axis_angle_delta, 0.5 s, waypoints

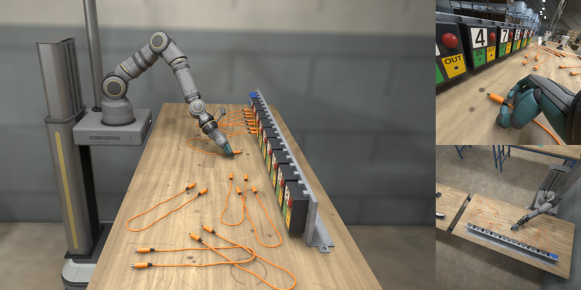R 544 -243 864, 56 13 -82, 18 -98 -3, 11, tips 14 22 91, 15 54 92, 5 36 63. Base. Camera 447 -1447 1422, 3 92 -40, 100 -2 3

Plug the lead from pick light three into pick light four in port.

position: 0.1 0.0 -0.7; gripper: 0.1; thumb: 0.0 0.5 0.0; index: 0.1 -0.9 0.0; middle: 0.0 0.0 0.0
base: 0.0 0.0 0.0
